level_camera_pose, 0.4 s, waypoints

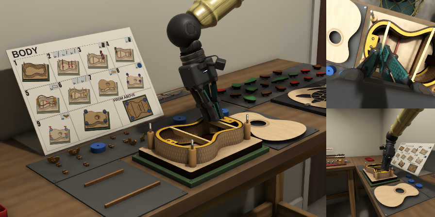R 112 465 1276, 30 95 -13, -74 15 -66, 5. Base. Camera 1437, -1 33 94, 100 4 0
R528616569530595487426515434005 B500500500

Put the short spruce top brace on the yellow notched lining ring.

R528617569530594486426514434000
